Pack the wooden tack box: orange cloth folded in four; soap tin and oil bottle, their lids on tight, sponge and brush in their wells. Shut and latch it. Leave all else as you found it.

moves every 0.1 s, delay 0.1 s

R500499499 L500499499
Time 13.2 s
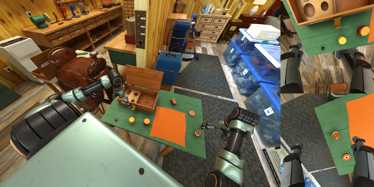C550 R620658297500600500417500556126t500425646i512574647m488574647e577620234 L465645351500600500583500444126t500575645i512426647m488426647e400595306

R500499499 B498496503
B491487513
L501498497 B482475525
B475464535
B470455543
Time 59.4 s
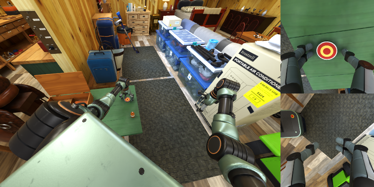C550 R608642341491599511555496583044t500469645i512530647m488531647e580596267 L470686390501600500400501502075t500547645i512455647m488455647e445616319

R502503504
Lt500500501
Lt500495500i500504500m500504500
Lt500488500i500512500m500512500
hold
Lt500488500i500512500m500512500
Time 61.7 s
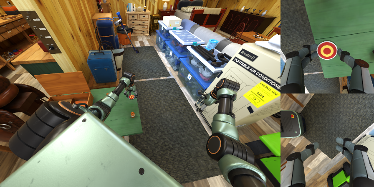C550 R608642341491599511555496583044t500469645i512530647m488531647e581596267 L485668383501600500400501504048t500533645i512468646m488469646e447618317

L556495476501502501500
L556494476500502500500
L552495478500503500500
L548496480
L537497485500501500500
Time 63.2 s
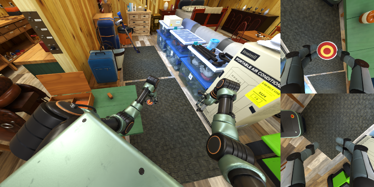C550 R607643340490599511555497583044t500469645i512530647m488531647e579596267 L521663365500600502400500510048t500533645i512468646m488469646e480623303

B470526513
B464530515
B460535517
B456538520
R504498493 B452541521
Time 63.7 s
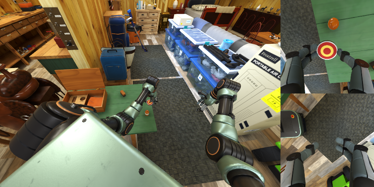C550 R607643337490599510555497583044t500469645i512530647m488531647e583597261 L522664362500600501400500510048t500533645i512468646m488469646e484622298

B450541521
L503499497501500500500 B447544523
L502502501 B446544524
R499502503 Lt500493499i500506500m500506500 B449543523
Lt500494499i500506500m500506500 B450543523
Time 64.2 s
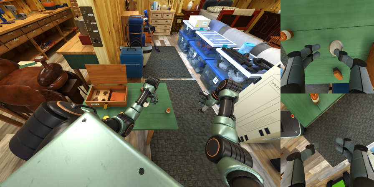C550 R608642337491599511555496583044t500469645i512530647m488531647e585598262 L523663362501600502400501510034t500526644i512474645m488474645e486623298

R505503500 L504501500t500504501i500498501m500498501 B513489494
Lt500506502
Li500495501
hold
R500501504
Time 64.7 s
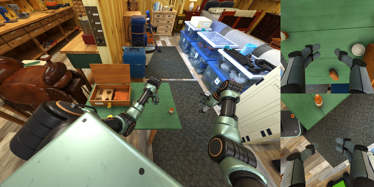C550 R610644337489599510556497583044t500469645i512530647m488531647e577597261 L524663362499600502401499510038t500528646i512473646m488473646e478622297

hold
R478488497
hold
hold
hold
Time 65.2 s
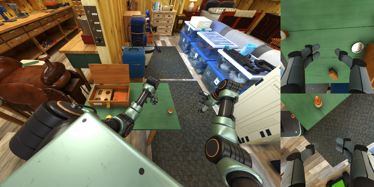C550 R609641337491599511555496583044t500469645i512530647m488531647e583599262 L524662362501600502400501510038t500528646i512473647m488473646e484623298

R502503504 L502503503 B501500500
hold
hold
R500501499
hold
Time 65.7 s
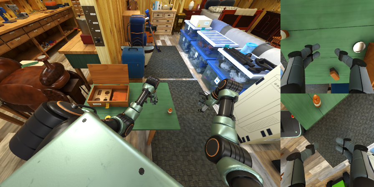C550 R608641337491599511555496583044t500469645i512530647m488531647e581598261 L523663362501600502400501510038t500528646i512473647m488473646e482623297

L502502501500498500500t500506500i500494500m500494500
L492503503500493500500t500514500i500486500m500486500
L480505506500486500500t500517500i500482500m500482500
L467507509499476500500
L459508511499469500500
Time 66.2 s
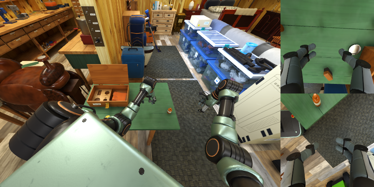C550 R608642337491599511555496583044t500469645i512530647m488531647e580598261 L516664363501600502400501494066t500542646i512459647m488459647e477624298

L454509513500465499500i500497500m500497500
L452509514500464499500
L454508512499466500500
L461508510499470500500
L471506508500477500500
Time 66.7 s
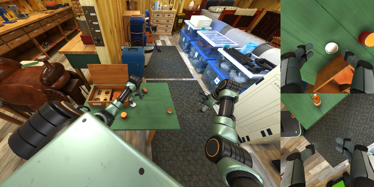C550 R608642337491599511555496583044t500469645i512530647m488531647e580598261 L491668370501600501423501436074t500546646i512454647m488454646e453624303

L483504506500486500500
L493503502500493500500
hold
hold
L502501501
hold
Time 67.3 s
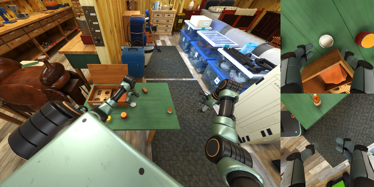C550 R608642337491599511555496583044t500469645i512530647m488531647e580598261 L484669371501600502437502422075t500546646i512454647m488454646e444622304

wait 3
L502501500
L502500499
hold
L501501500
hold
hold
L504511500499500500500
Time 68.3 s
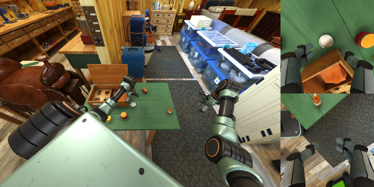C550 R608642337491599511555496583044t500469645i512530647m488531647e580598261 L484669371501600502437502422075t500546646i512454647m488454646e444622304

L506520501
L506525501
L503526501
L502526500
L501522500
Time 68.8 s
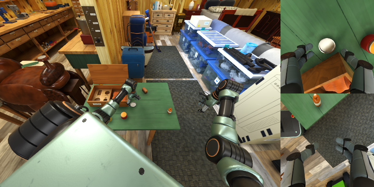C550 R608642337491599511555496583044t500469645i512530647m488531647e580598261 L485678371501600501437501422075t500546646i512454647m488454646e447623303

L501516500
L501511500
L502506501
hold
L501504500
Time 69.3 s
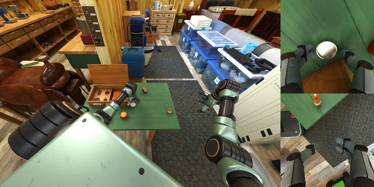C550 R608642337491599511555496583044t500469645i512530647m488531647e580599261 L485685372501600501437501422075t500547646i512455647m488454646e449624302

hold
Lt500496500i500504500m500504500
Lt500488500i500512500m500512500
Lm500512500
Lt500488500i500512500m500512500
Lt500488500i500511500m500510500
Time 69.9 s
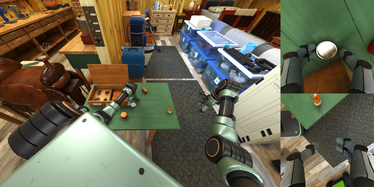C550 R608642337491599511555496583044t500469645i512530647m488531647e580598262 L485685372501600501437501422060t500541646i512463647m488464646e449624302

Lt500489500i500505500m500505500
Lt500495500i500505500m500504500
Li500502500m500501500
Lt500493498i500506499m500506499
Lt500487497i500509498m500509498
Lt500485497i500510498m500510498
Li500511498m500510498
hold
Lt500486497
hold
Rt500496500i500504500m500504500 L502503500
R500501501500501504500t500487500i500512500m500512500 L502494500
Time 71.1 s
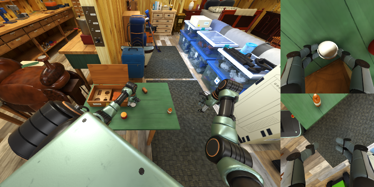C550 R608642337491599511555496583044t500469645i512530647m488531647e580598262 L485685372501600501437501422046t500535645i512470646m488472646e449624302

R497500499501503508500t500485500i500515500m500515500 L502482500
R495499497502505512500 L504466499500501498500
R493498496502506516500 L510458496498502495500
R491496495502508521500 L525461489496505487500
R490496495502509524500 L540469483493507479500
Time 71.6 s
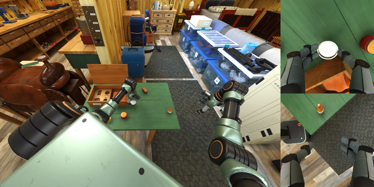C550 R605640336475596514561504579073t500454645i512544647m488545647e584599259 L487672371505600500436503423046t500535645i512470646m488472646e445623304

R488497494503509525500 L548475479492509474500
R487496494503510526500 L551476479491509472500
R487496494503510526500 L550477479491509473500
R487496494503509526500 L550478479492509472500
R486497493503509526500 L551478479492509472500
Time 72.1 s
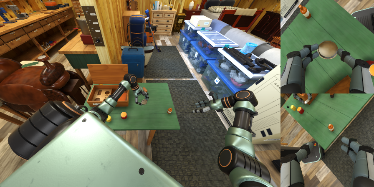C550 R597637333442577525566528570075t500454645i512545647m488546647e591603252 L509658361542589485431521431046t500535645i512470646m488472646e444622305

R486497494503510526500 L550479479491509473500
R486497494503510527500 L551479479491509472500
R486497493503510527500 L552479479492509471500
R486497494503509525500 L552479479492509472500
R487497494503509524500 L551479479492509474500
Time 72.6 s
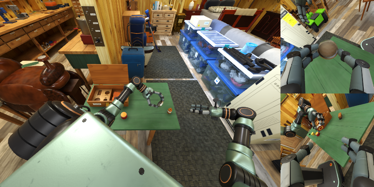C550 R587633329417536543556558559075t500454645i512545647m488546647e591613240 L540643347578548461439549438046t500535645i512470646m488472646e455624303

R489498495503508522500 L550480480492509474500
R491499496502506518500 L545482482493508476500
R493500498502505513500 L534487487495505482500
R495501499501504509500 L523492491497503489500
R498500499 L512497496498502494500
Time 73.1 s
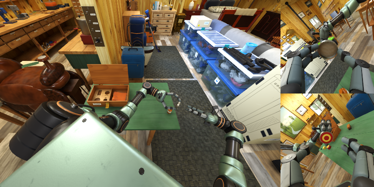C550 R581630326416505554541573555075t500454645i512545647m488546647e584621231 L563631337583507445454565439046t500535645i512470646m488472646e475623302

L504501499
hold
R502503501
hold
hold
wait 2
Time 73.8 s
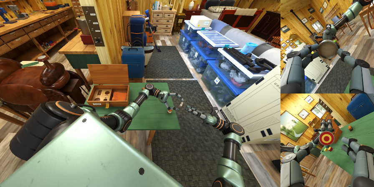C550 R580630326418501557538574555075t500454645i512545647m488546647e583622230 L567629335582499443458567438046t500535645i512470646m488472646e478622302

hold
R501502501 L502502501
R500502501
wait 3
R495502505
R488501510
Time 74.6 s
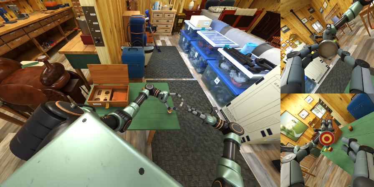C550 R579630326418501557538574555075t500454645i512545647m488546647e583622230 L567630335582499443458567438046t500535645i512470646m488472646e478622302

R484501512
R484502512
R487502510 L501502501
R492502507
R496502504
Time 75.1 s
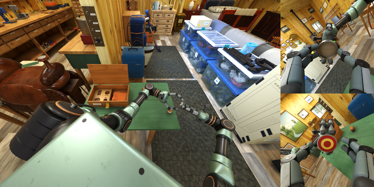C550 R571630332418501557538574555075t500454645i512545647m488546647e578622233 L567630335582499443458567438046t500535645i512470646m488472646e478622302

hold
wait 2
Rt500509500i500492500m500492500
Rt500512500i500488500m500489500
Rt500512500i500488500m500488500
Rt500511500i500488500m500488500
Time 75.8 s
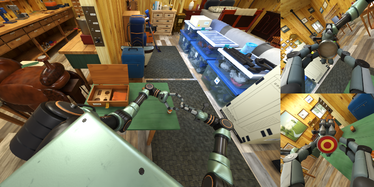C550 R570630332418501557538574555059t500462645i512537647m488538647e577622233 L567630335582499443458567438046t500535645i512470646m488472646e478622302

Rt500502500i500498500m500498500
Rt500505499i500497499m500497499
Rt500510497i500493498m500495498
Rt500513497i500491498m500492498
hold
Rt500514497i500489498m500491498
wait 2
Lt500493499i500506499m500505499
Lt500500499i500501500m500501500
Lt500502500i500498500m500498500
Lt500503500i500497500m500497500
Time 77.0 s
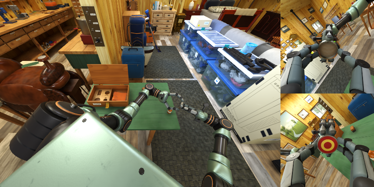C550 R570630332418501557538574555047t500468645i512532646m488531646e577622233 L567630335582499443458567438049t500536645i512470647m488471646e478622302

Lt500503500i500496500m500496500
R502501501 Lt500507500i500491500m500489500
Li500491500
Lt500503500m500492500
hold
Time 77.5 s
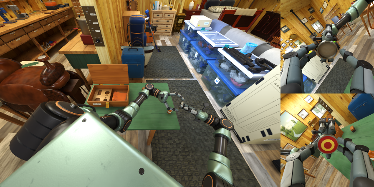C550 R570630332418501557538574555047t500468645i512532646m488531646e577622234 L567630335582499443458567438065t500543645i512461647m488461647e478622302

Li500498500
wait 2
R507502497 L496501505
R514503491 L488501510
R523505483500499498500 L479503513502498501500
R528508476501499495500 L473506513504494502500
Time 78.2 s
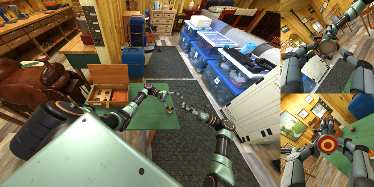C550 R572630331418501557538574555047t500468645i512532646m488531646e578622232 L565629337582499443458567438067t500543645i512458647m488459647e476621304

R527511472501499492500 L472511504509488504500
R523513471500498490500 L473514494513483506500
R521514471500497488500 L474515489515481506500
R523517465501495485500 L473517487517478507500
R525519459501493481500 L473519486519477507500
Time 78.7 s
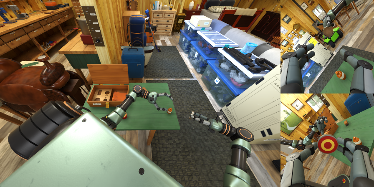C550 R585635315417514554548567557047t500468645i512532646m488531646e587623222 L548635339593516466467575442067t500543645i512458647m488459647e453629292

R527520454501491478500 L477515488517480506500
R526519453501489477500 L485510491511486504500
R525519454500488476500 L493506496506493502500
R525519454499487476500
R525518455498486476500
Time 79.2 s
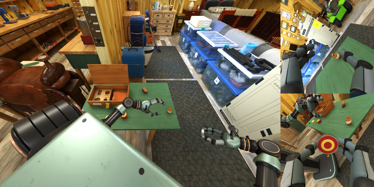C550 R597644293420543542560545566047t500468645i512532646m488531646e596622207 L538642334596529501475585453067t500543645i512458647m488459647e434629272

R526518455498486476500
R526517454498486477500
R527516454497485477500
R528516455496485477500
R529516455496485477500
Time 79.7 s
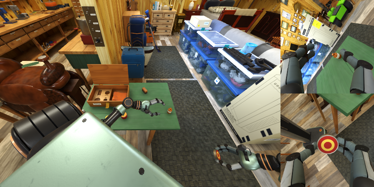C550 R613655264443580520554519582047t500468645i512532646m488531646e602617189 L537642334596529502475585454067t500543645i512458647m488459647e434629272

R529515456497484477500
R529514456497483477500
R528514457498481476500
R525513462500480478500
R519511471501482483500
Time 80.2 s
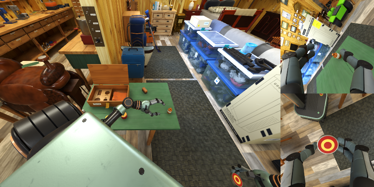C550 R629663239480598503530503595047t500468645i512532646m488531646e606606168 L537642334596529501475585454067t500543645i512458647m488459647e434629272

R512509481501486487500
R507506491501492493500
hold
hold
hold
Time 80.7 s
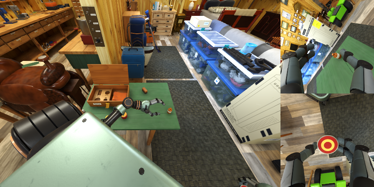C550 R634666230500600503509498600047t500468645i512532646m488531646e610593156 L537642335596529502475585454067t500543645i512458647m488459647e434629272

hold
hold
L503501499
hold
L502501500
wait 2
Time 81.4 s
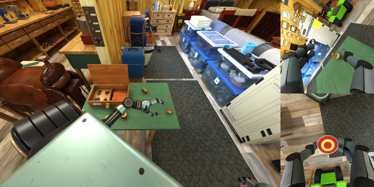C550 R634666230499600502510498600047t500468645i512532646m488531646e610593156 L537642334596529502475585454067t500543645i512458647m488459647e434629272

B500501502
B499503507
B499507515
B499512525
B499516533
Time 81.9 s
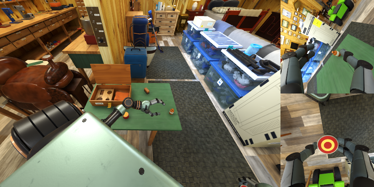C550 R634666230499600503510498599047t500468645i512532646m488531646e609593157 L537642335596529502475585454067t500543645i512458647m488459647e433629273

B498520541
B497523548
B496526554
B496529561
B496531567
